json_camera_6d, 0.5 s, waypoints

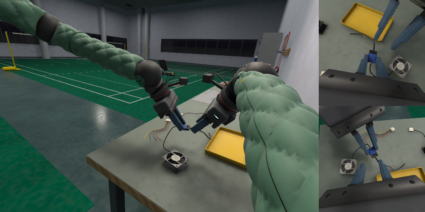R 125 62 488, -44 57 69, 54 -44 71, 38. L 78 66 534, 54 80 27, -28 47 -84, 23. Camera 327, 6 -94 -34
{"right": {"position": [0.125, 0.062, 0.488], "rotation": [-0.712, -0.693, 0.113, 0.544, -0.443, 0.713], "gripper": 0.038}, "left": {"position": [0.078, 0.066, 0.534], "rotation": [0.793, -0.383, -0.474, -0.276, 0.468, -0.839], "gripper": 0.023}}

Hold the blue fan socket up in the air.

{"right": {"position": [0.119, 0.063, 0.492], "rotation": [-0.723, -0.685, 0.087, 0.518, -0.455, 0.724], "gripper": 0.038}, "left": {"position": [0.075, 0.066, 0.526], "rotation": [0.681, -0.308, -0.664, -0.508, 0.453, -0.732], "gripper": 0.000}}
